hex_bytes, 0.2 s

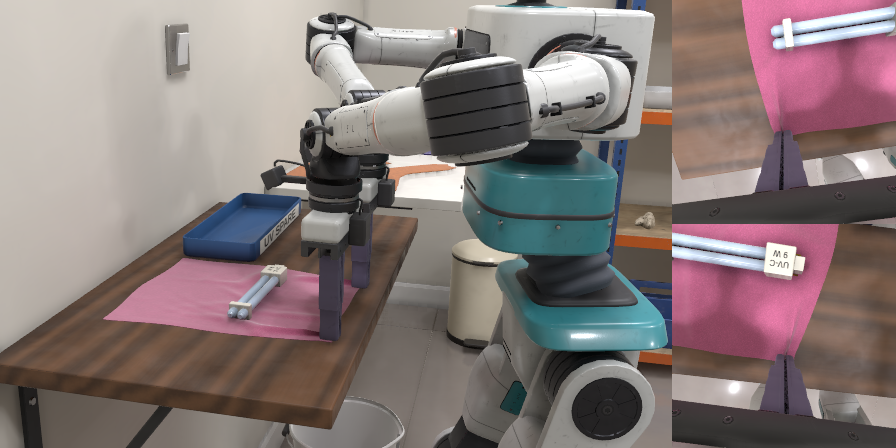R 47 421 1114, 0 100 0, 25 0 97, 2. L 1 421 926, -1 100 0, 25 0 97, 2. Base. Camera 434, 1 29 96, 100 -2 0

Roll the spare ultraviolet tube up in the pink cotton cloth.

800800800800800800FFF7F87F87FF800800800FFF800800800
